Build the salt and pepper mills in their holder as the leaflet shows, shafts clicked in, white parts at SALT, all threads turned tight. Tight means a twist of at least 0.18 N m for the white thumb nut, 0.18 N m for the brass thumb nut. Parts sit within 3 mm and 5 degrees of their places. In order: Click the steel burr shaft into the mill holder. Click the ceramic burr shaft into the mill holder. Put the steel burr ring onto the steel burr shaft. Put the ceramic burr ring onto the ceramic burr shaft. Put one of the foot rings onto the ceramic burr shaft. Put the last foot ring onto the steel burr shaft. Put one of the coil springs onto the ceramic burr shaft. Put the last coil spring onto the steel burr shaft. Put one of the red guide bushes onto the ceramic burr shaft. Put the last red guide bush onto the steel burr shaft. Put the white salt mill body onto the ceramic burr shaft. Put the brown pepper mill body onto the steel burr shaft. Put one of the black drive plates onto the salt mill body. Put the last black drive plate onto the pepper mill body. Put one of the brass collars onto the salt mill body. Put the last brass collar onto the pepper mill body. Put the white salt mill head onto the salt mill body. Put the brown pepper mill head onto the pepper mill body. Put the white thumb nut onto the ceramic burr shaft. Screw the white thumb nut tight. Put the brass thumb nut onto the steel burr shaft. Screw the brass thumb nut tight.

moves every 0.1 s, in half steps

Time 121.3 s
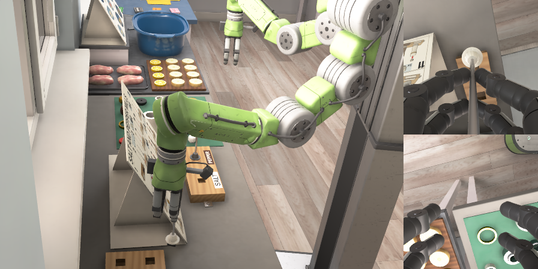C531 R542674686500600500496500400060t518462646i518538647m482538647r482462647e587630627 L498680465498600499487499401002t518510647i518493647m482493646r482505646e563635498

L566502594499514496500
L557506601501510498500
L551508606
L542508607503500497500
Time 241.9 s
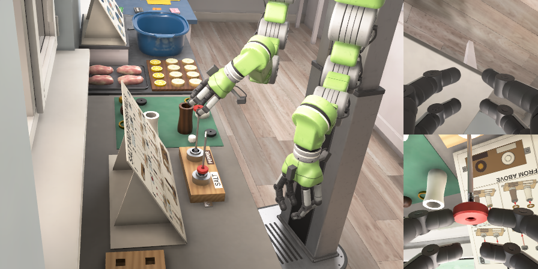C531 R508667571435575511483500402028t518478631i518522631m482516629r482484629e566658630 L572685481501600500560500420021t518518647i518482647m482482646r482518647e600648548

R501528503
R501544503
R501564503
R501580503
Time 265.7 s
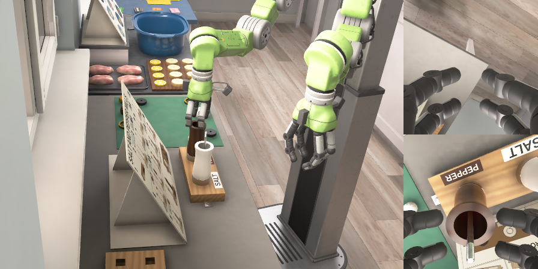C531 R512679570500600499483499401048t518468630i518531630m482532630r482468631e553629635 L572649481501600500560500420021t518518647i518482647m482482646r482518647e600612548

R505422517
R509456529
R514488550
R518512568
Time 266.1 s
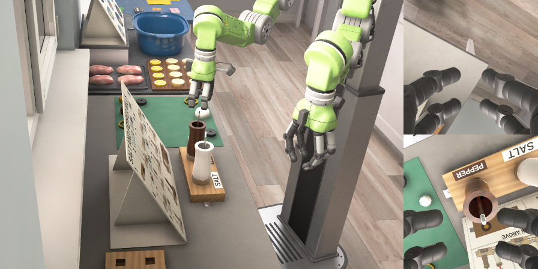C531 R514668576500600499483499401048t518468630i518532630m482532630r482468631e555627639 L572649481501600500560500420021t518518647i518482647m482482646r482518647e600612548

R523540583
R525558590
R525572590
R523580583500498500500
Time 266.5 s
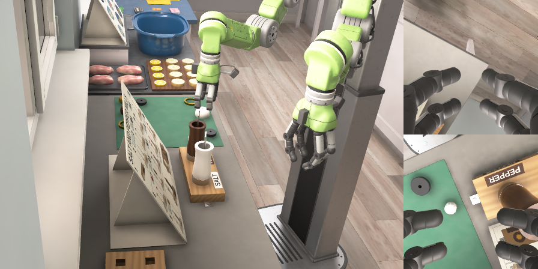C531 R518679593500600499483499401048t518468630i518532630m482532630r482468631e563635654 L572649481500600500560500420021t518518647i518482647m482482646r482518647e600612548

R521586578
R520586575
R520586573
R522582570
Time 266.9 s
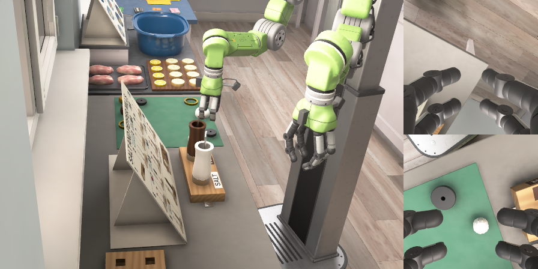C531 R523697609500600499484499401048t518468630i518532630m482532630r482468631e573642667 L572649481501600500560500420021t518518647i518482647m482482646r482518647e600612548

R517568559
R511550545500498500500
R508528524
hold
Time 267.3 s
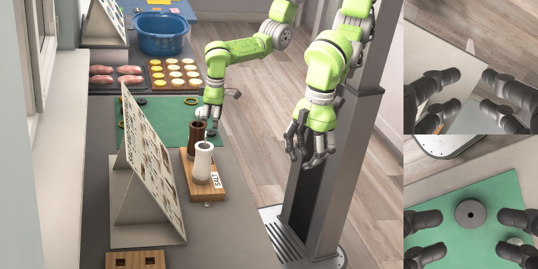C531 R525708618501600499484500401048t518468630i518532630m482532630r482468631e579644674 L572649481500600500560500420021t518518647i518482647m482482646r482518647e600612548

hold
R501498503
R501502503t500503500i500497500m500497500r500503500
R501526503t500502500m500497499r500503499
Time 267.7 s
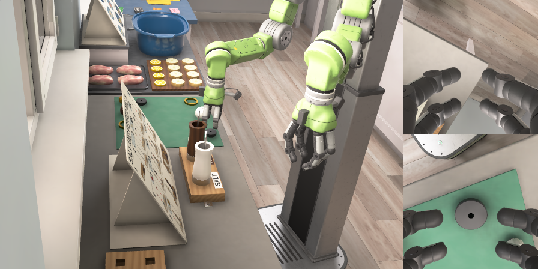C531 R526709618500600500484500401047t518468630i518531630m482532630r482468631e579644674 L572649481501600500560500420021t518518647i518482647m482482646r482518647e600612548

R501548503t500504500i500494498m500494498r500506498
R502552501t500502500i500499500m500499500r500501500
R502540501499500502500
R499522502r500499501
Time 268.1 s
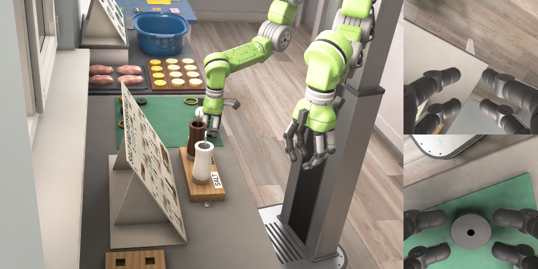C531 R526719618500600500484500401041t518472630i518528630m482528630r482471630e578645673 L572649481501600500560500420021t518518647i518482647m482482646r482518647e600612548

hold
Rt500499500
hold
Rt500503500i500498500m500498500r500503500
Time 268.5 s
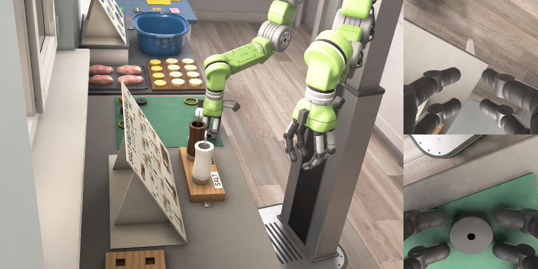C531 R526720618500600500484500401042t518471630i518529630m482529630r482471631e578645673 L572649481500600500560500420021t518518647i518482647m482482646r482518647e600612548

Rt500509500i500492500m500492500r500508500
Rt500512500i500488500m500488500r500512500
Rt500510500i500488500m500488500r500512500
Rt500506500i500488500m500488500r500512500
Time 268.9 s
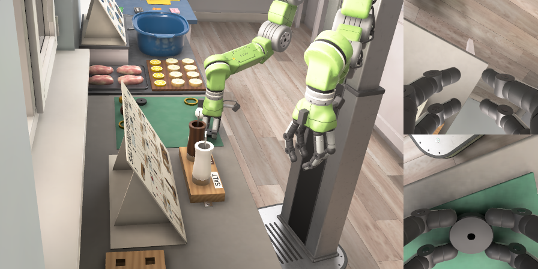C531 R525720618500600500484500401024t519481631i518520631m482520631r482480631e578645673 L572649481501600500560500420021t518518647i518482647m482482646r482518647e600612548

Rt500494500i500499499m500499499r500501499
Rt500497498i500496496m500496496r500504496
Rt500500497i500493495m500493495r500507494
R502496501t500501498i500496497m500496497r500506496
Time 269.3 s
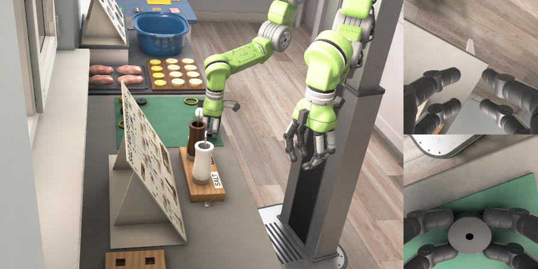C531 R526720618500600500484500401026t519478630i518519630m482519630r482480631e578645673 L572649481500600500560500420021t518518647i518482647m482482646r482518647e600612548

R503476499
R505452491
R511430474
R516416455i500496498m500496498
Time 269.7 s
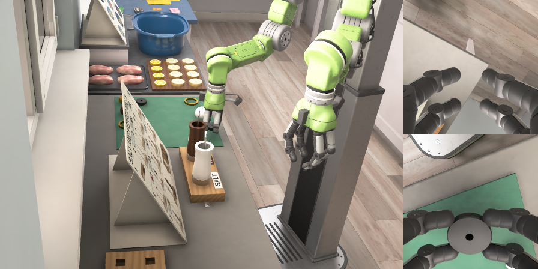C531 R526713616500600499484499401025t519478629i518519629m482519629r482480630e578644673 L572649481501600500560500420021t518518647i518482647m482482646r482518647e600612548

R519416441t500501500i500495498m500495498r500507497
R520420433i500494498m500494498r500508497
R517422425501502498500
R510424419t500502499m500495498
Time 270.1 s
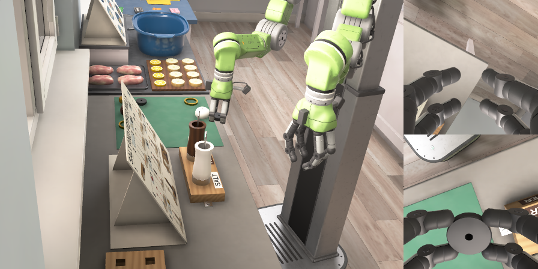C531 R530694601499600500484500401024t519478629i518518629m482518629r482480630e572642665 L572649481501600500560500420021t518518647i518482647m482482646r482518647e600612548

R503428416t500501500i500496499m500497499r500507498
R499432415i500497499m500498499r500506498
R492436412t500499500
R485440412
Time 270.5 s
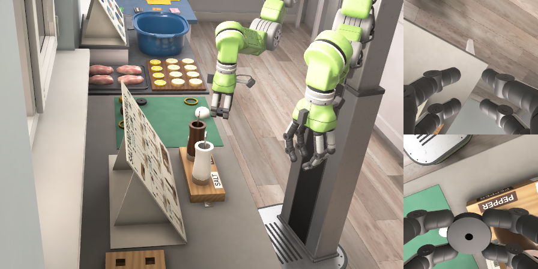C531 R530679583500600500483500401025t519478630i518518630m482518629r482480630e564636649 L572649481501600500560500420021t518518647i518482647m482482646r482518647e600612548

R480446410t500500499
R476450408500502500500t500502499i500496498m500496498r500507497
R472452407i500495497r500508496
R470452408m500495498
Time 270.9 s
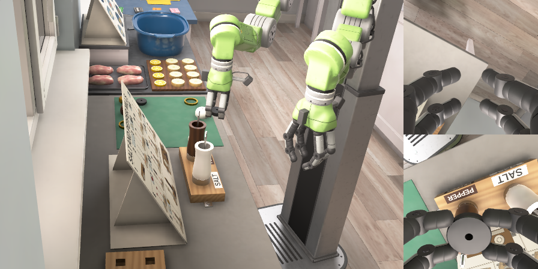C531 R524669563500600501483501402025t519478629i518518629m482518629r482480630e556626629 L572649481501600500560500420021t518518647i518482647m482482646r482518647e600612548

R471454409e468434418
R472456413i500495498r500508497
R477462430
R484472450
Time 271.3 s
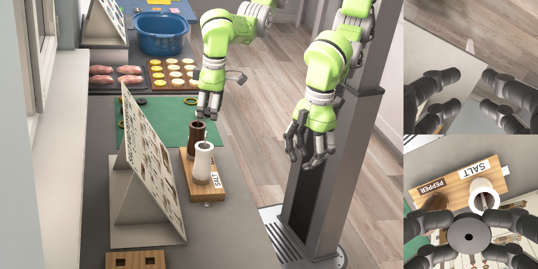C531 R518660544501600502483502402024t519478629i518518629m482518629r482480630e550611613 L572649481501600500560500420021t518518647i518482647m482482646r482518647e600612548

R492486476
R498494495
R501498504497502501500t500501500i500496499m500497499r500507497
Rt500500501i500497499m500498499r500506498
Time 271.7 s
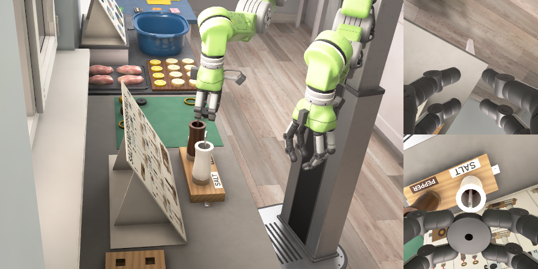C531 R517658541500600501482501402024t519478629i518518629m482518629r482480630e548608610 L572649481501600500560500420021t518518647i518482647m482482646r482518647e600612548

R501500503497500501500
R501500503
Rt500500499
R501502503
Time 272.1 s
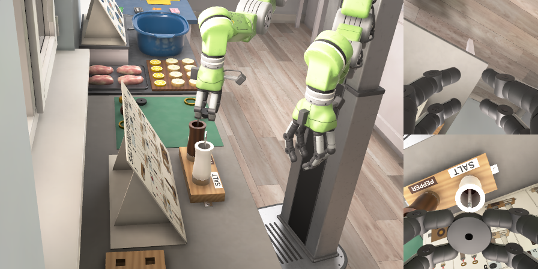C531 R517659541500600500482500402025t519477630i518518629m482518629r482480630e549609610 L572649481501600500560500420021t518518647i518482647m482482646r482518647e600612548

R503524503503500497500i500497499
R503546503506500496500
R503554503504500495500
R501548503501500498500t500501500i500496498m500497499
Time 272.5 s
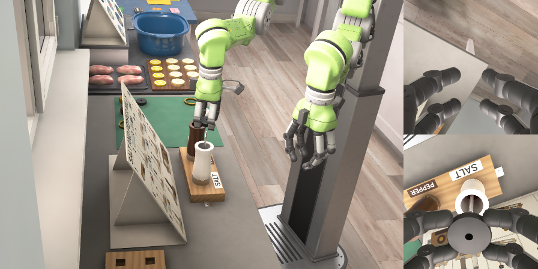C531 R517667540502600503482503402026t519477629i518519629m482518629r482480630e548609609 L572649481501600500560500420021t518518647i518482647m482482646r482518647e600612548

R501538504t500502500i500495498m500496499r500507497
R503532503m500495498r500508496
R503538503m500496499r500507497
R503548503t500499500i500497499m500498499r500506498
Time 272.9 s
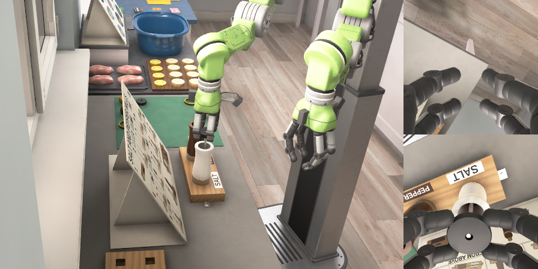C531 R517675540502600503482503402024t519478629i518518629m482518629r482480630e548611609 L572649481500600500560500420021t518518647i518482647m482482646r482518647e600612548

R501548504t500500499
R501538503i500496498m500497498r500507497
R501520503t500502499i500495498m500495498r500508496
Rt500501500i500496498m500496498r500507497
